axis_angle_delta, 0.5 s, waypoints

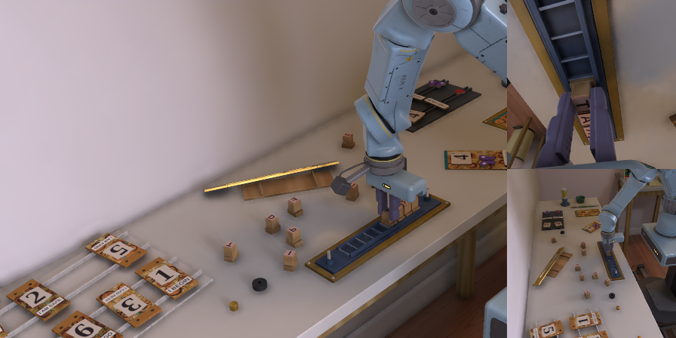R 453 125 41, 0 0 -100, 100 0 0, 16. Camera -297 951 788, 70 -51 -50, -63 -77 -11

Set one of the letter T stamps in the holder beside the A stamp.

position: 0.0 0.0 -0.1; gripper: 2.8
